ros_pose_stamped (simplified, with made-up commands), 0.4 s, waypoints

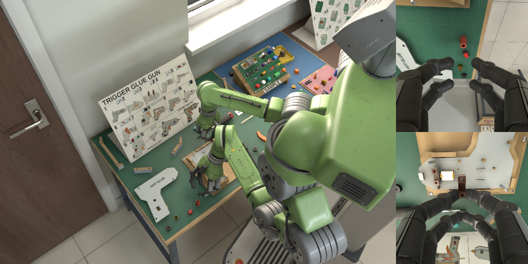R 483 -61 841, 0 0 -100, 26 97 0, 4, tips 18 -9 147, 18 11 147, -18 5 145, -18 -5 145. L 355 158 861, 10 39 -91, -97 25 0, 23, tips 18 20 147, 18 -19 146, -18 -20 146, -18 19 146. Base. Camera 14 621 2009, 35 -46 -81, -80 -60 0
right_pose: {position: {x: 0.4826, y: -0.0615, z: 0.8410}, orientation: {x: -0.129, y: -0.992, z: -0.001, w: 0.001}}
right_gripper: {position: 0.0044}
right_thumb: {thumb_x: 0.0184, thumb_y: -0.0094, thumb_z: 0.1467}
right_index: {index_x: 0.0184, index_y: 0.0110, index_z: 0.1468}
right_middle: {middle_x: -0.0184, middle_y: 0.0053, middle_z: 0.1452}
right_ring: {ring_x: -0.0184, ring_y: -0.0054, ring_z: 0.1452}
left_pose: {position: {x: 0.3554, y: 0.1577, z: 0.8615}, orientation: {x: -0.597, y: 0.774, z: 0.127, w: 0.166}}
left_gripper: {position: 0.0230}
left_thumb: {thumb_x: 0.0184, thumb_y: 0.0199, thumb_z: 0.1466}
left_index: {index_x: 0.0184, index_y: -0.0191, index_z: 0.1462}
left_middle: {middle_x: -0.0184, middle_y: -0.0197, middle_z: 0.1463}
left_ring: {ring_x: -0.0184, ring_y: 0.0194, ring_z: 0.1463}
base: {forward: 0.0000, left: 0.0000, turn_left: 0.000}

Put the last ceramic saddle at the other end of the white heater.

right_pose: {position: {x: 0.4774, y: -0.0685, z: 0.8014}, orientation: {x: -0.129, y: -0.990, z: -0.049, w: -0.004}}
right_gripper: {position: 0.0000}
right_thumb: {thumb_x: 0.0184, thumb_y: 0.0042, thumb_z: 0.1405}
right_index: {index_x: 0.0184, index_y: -0.0088, index_z: 0.1378}
right_middle: {middle_x: -0.0184, middle_y: -0.0095, middle_z: 0.1371}
right_ring: {ring_x: -0.0184, ring_y: 0.0095, ring_z: 0.1371}
left_pose: {position: {x: 0.3540, y: 0.1583, z: 0.8620}, orientation: {x: -0.598, y: 0.774, z: 0.126, w: 0.167}}
left_gripper: {position: 0.0235}
left_thumb: {thumb_x: 0.0184, thumb_y: 0.0201, thumb_z: 0.1467}
left_index: {index_x: 0.0184, index_y: -0.0194, index_z: 0.1463}
left_middle: {middle_x: -0.0184, middle_y: -0.0194, middle_z: 0.1464}
left_ring: {ring_x: -0.0184, ring_y: 0.0197, ring_z: 0.1464}
base: {forward: -0.0001, left: 0.0000, turn_left: 0.000}
